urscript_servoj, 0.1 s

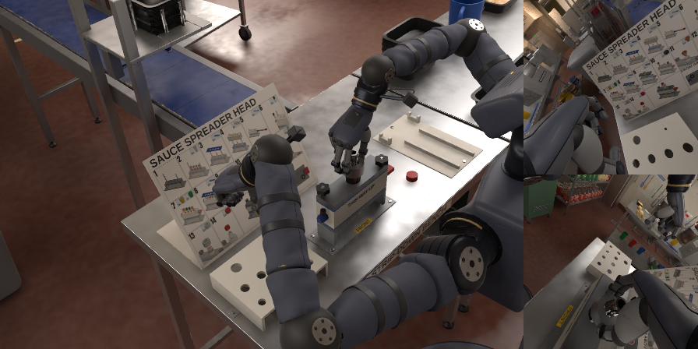R joints 113 24 -88 105 118 -59 -6, 400 65 190, 0 -1 -100, 4 100 -1, 44, tips 14 16 124, 24 75 125, 6 75 125, -10 40 59, -21 40 53. L joints 141 75 -106 113 90 -89 41, 461 364 248, 0 0 -100, -100 -9 0, 29, tips 16 -16 107, 16 -78 108, 6 -43 74, -10 -40 66, -22 -39 60. Torso joints 625. Base. Camera -195 908 1070, 55 -51 -66, -73 -68 -9
servoj([1.9798, 0.4211, -1.5339, 1.8350, 2.0519, -1.0305, -0.1057]) # right
rq_move(138) # right
set_thumb([0.014, 0.016, 0.124]) # right
set_index([0.024, 0.075, 0.125]) # right
set_middle([0.006, 0.075, 0.125]) # right
set_ring([-0.010, 0.040, 0.059]) # right
set_little([-0.021, 0.040, 0.053]) # right
servoj([2.4599, 1.3174, -1.8434, 1.9689, 1.5728, -1.5463, 0.7124]) # left
rq_move(177) # left
set_thumb([0.016, -0.016, 0.107]) # left
set_index([0.016, -0.078, 0.108]) # left
set_middle([0.006, -0.043, 0.074]) # left
set_ring([-0.010, -0.040, 0.066]) # left
set_little([-0.022, -0.039, 0.060]) # left
set_torso([0.625])
set_base([0.000, 0.000, 0.0000])

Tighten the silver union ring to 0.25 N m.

servoj([2.1669, 0.4241, -1.6738, 1.9715, 1.8350, -0.9196, 0.4917]) # right
rq_move(178) # right
set_thumb([0.017, 0.038, 0.120]) # right
set_index([0.022, 0.063, 0.123]) # right
set_middle([0.006, 0.064, 0.122]) # right
set_ring([-0.010, 0.041, 0.057]) # right
servoj([2.4608, 1.3187, -1.8429, 1.9703, 1.5728, -1.5472, 0.7128]) # left
rq_move(176) # left
set_index([0.016, -0.077, 0.107]) # left
set_middle([0.006, -0.044, 0.074]) # left
set_little([-0.021, -0.039, 0.059]) # left
set_base([0.000, 0.000, -0.0002])
